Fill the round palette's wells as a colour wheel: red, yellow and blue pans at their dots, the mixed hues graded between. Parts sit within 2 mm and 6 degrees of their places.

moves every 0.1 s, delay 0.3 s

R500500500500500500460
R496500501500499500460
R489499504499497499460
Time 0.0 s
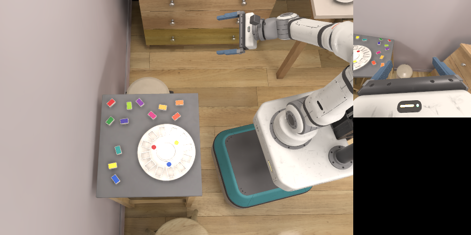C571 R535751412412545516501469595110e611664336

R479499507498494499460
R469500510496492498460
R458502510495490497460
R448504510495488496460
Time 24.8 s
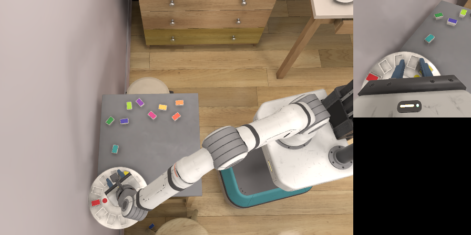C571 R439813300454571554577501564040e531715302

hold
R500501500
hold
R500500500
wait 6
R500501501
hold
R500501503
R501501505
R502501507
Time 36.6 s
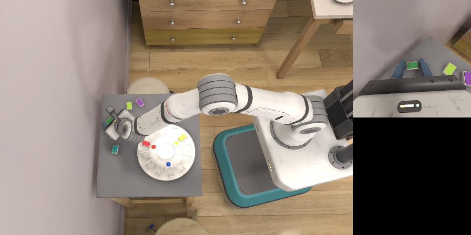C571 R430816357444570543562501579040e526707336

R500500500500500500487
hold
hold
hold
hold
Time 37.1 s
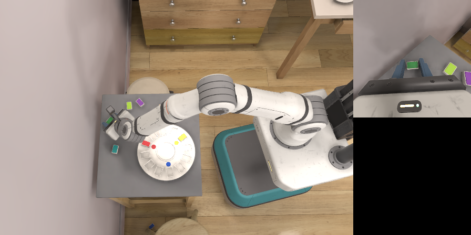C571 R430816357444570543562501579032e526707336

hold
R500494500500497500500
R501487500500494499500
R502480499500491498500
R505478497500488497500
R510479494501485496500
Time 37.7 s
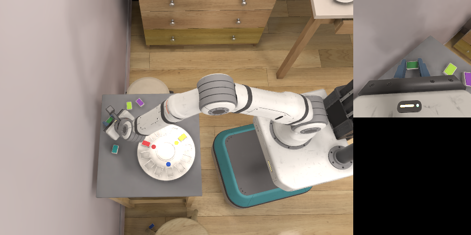C571 R430814357442571541559500581031e528706337

R516482491501483495500
R522485487501482494500
R526488485501482494500
R529492484501481494500
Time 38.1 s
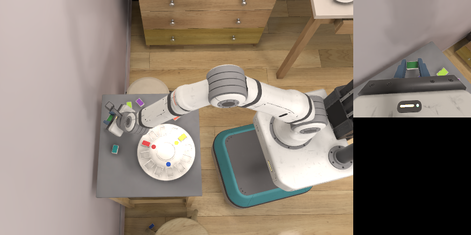C571 R433806355439573531542497591031e534697339

R530497484500481493500
R530500484500481493500
R530501484500481494500
R530501484500481495500
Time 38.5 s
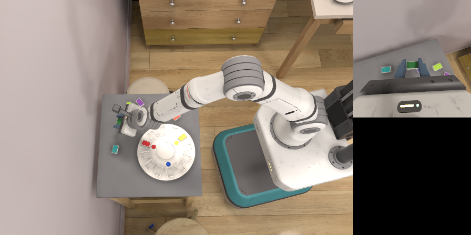C571 R444802348440578516517493598031e543689340

R530501484500480496500
R530500484500480496500
R531501484499480497500
R531500484499480498500
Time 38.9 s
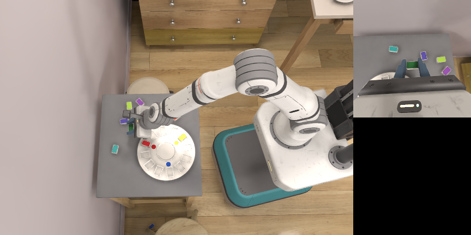C571 R456802342443582501490492599031e549684342

R531501484498480498500
R531500484498480499500
R531501484498480499500
R531500483498481500500
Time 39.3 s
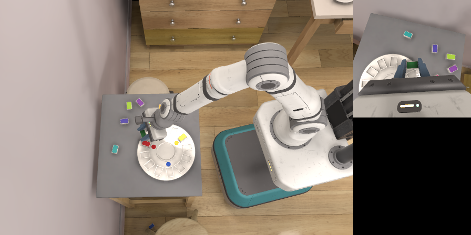C571 R468802335448584485463493593031e555680343

R531500483497481501500
R531499484496481502500
R532500485496481502500
R531500485496481502500
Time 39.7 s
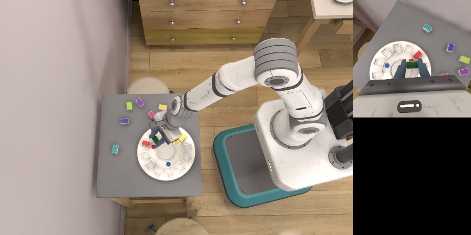C571 R480802328454583470439495579031e559677344

R531499484495481503500
R531499485494481503500
R531500485494482503500
R528504487493483503500
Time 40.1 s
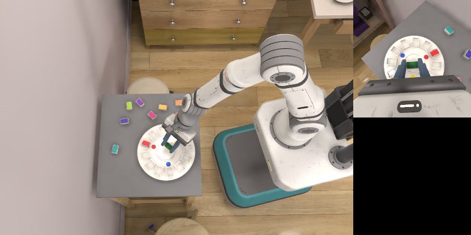C571 R493802322461580454421496561031e562675346

R523510488493485502500
R517514492494489501500
R511515494495492499500
R506512497
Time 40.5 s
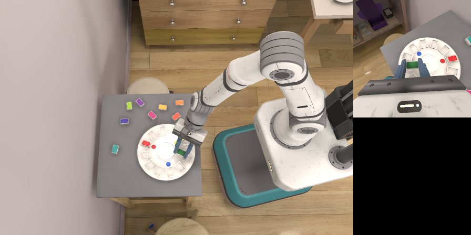C571 R504804317470574439409497541031e560677348

R502509500
R501505500
hold
R500501500
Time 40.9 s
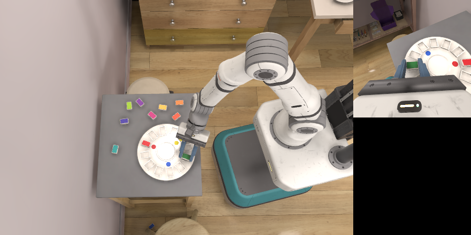C571 R507809315476571434406500534031e553681349

hold
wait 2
R500503500
R500506500
R500507500
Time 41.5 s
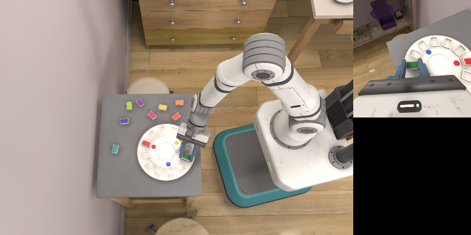C571 R507810315475571434406500535031e553681349

R500505501
R500504501
R500504500
R500503500
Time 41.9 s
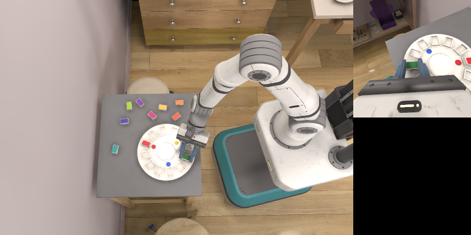C571 R507812315476571434406500534031e551683350

R500502500
R500501500
hold
hold
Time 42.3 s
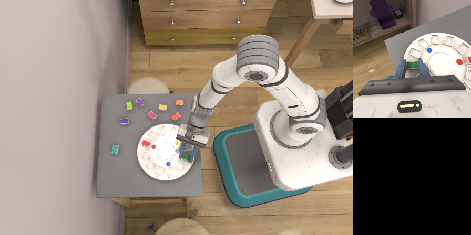C571 R507814315475571434406500535031e549684350

hold
R500500500500500500510
R500500500500499500509
hold
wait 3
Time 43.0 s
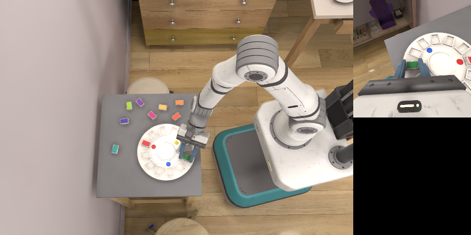C571 R507814315476571434406500534040e549684350

R500494500500503500500
R500487501501506500500
R500480504501509500500
R497478509501511500500
R494483521501512499500
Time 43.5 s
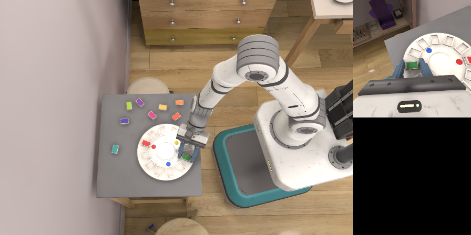C571 R507812315474571435407500537040e552682349

R491489532502513499500
R489495544502514499500
R487499551502514499500
R486500556501514499500
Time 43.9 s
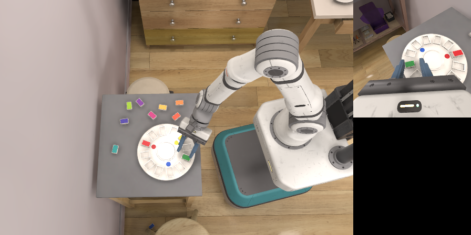C571 R505805323464573441414500552040e561676351

R486501556501514499500
R488504550502513499500
R489508542502512499500
R492513531502509499500
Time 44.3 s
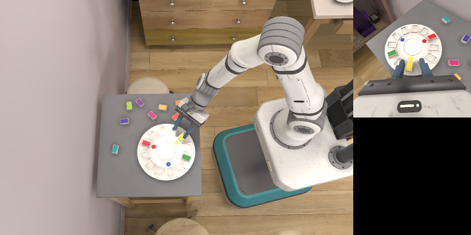C571 R500804344455574450426500567040e563677360

R494515522501507499500
R497513511
R499509504
R500505500
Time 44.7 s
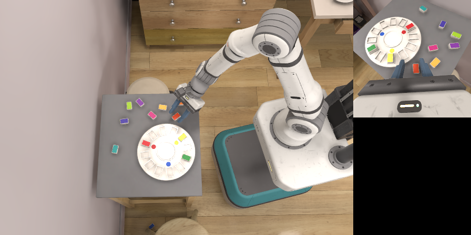C571 R497809358450576458435499576040e560680366

hold
R500501500
hold
hold
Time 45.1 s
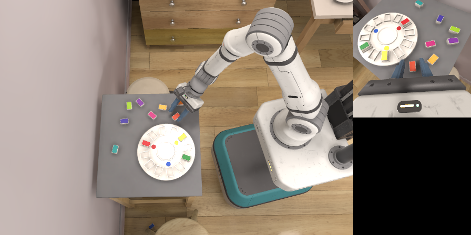C571 R496812359449576459436499577040e558681367

hold
R500504500
R501508500500500501500
R500511500
R500510500
R500507500
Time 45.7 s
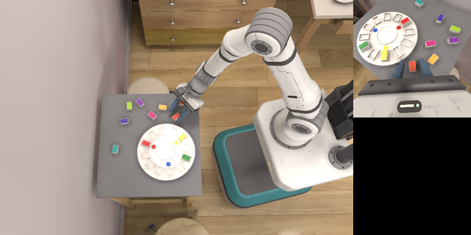C571 R496813359449576459436499577040e556683368

R501505500
hold
hold
hold
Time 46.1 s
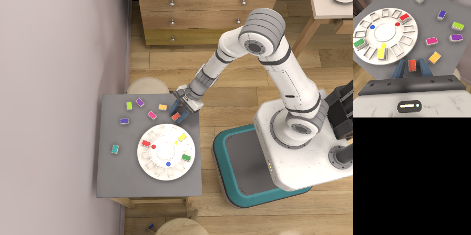C571 R497816359449575459436499577040e554685370

R500499500500500500474
hold
hold
hold
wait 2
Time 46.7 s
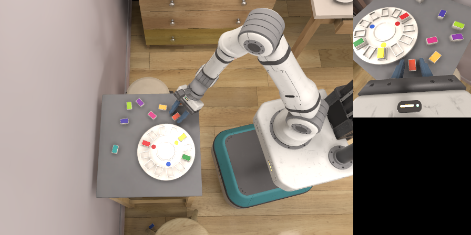C571 R497816359449575459436499577032e554685370

hold
hold
R500500500
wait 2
R500495500501503498500
R499488500502507496500
R498481499503512494500
R497478499504516493500
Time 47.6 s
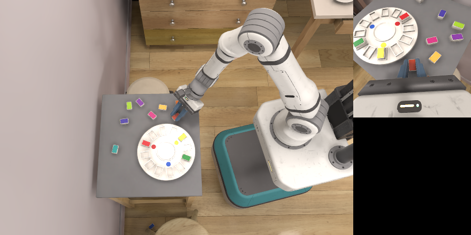C571 R497816359449575459437499577019e554684369

R495480498504518492500
R493483495504518492500
R490489493503519493500
R488492492503519494500
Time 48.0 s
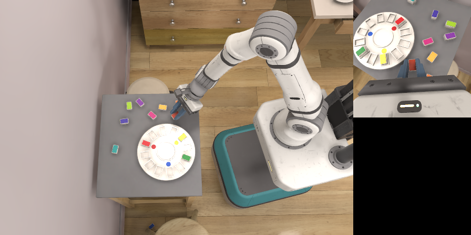C571 R496809359449581471451500587019e563677360

R487496492502520495500
R487498492502520496500
R488500491502520496500
R488500491503520497500
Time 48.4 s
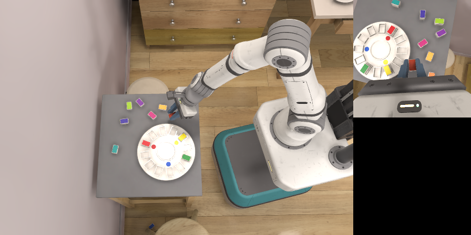C571 R491805356452587488476500597019e566674352

R489500491503520498500
R488500491503520500500
R489500491503520502500
R488499491503519503500
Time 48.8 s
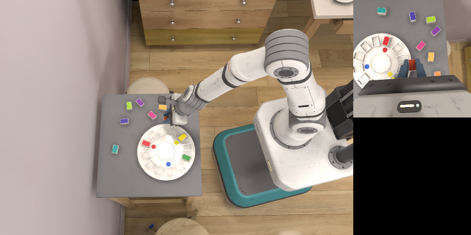C571 R486805352454589503504498600019e563675345

R489499492502520504500
R489499492502520505500
R489500491503519506500
R489499490503519506500
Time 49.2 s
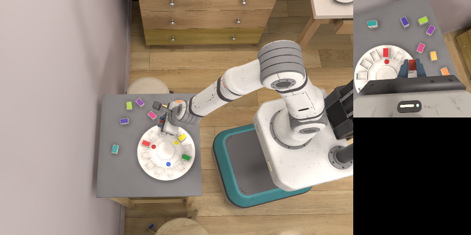C571 R482805349455587519530495595019e559677339

R489499491503519507500
R490499491502518509500
R491500492502516509500
R493502493503515508500
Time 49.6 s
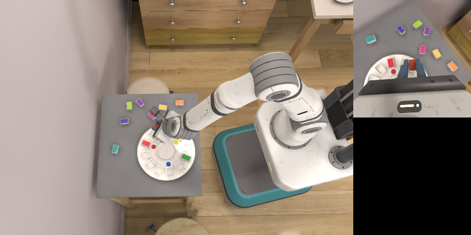C571 R477804345456583534555496583019e555680333

R495507495503512506500
R496512496502508504500
R498512499501504501500
R499509500500502500500
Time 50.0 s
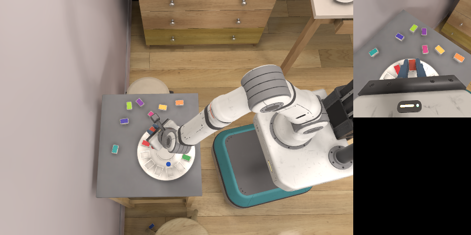C571 R474805342456577546573501569019e550684327

R501505500
R501502500
hold
hold
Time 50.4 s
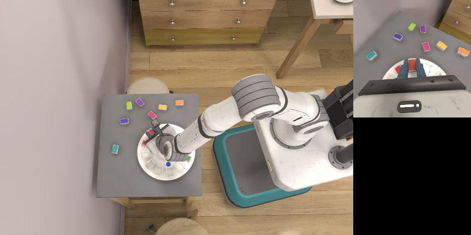C571 R473809341457575550577501564019e547687325

R500504500
R500507500
R500507499
R500505500
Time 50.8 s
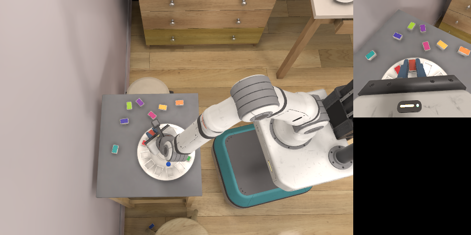C571 R473810341457575550577502564019e546688325

R501504500
R501504500
R500503500
R500502500
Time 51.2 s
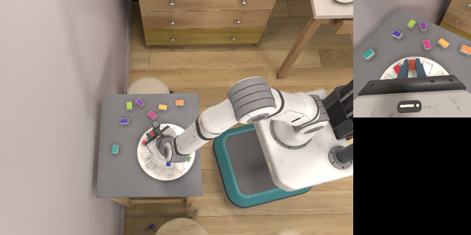C571 R473812341457575550577501564019e545689325

hold
hold
R500500500
hold
hold
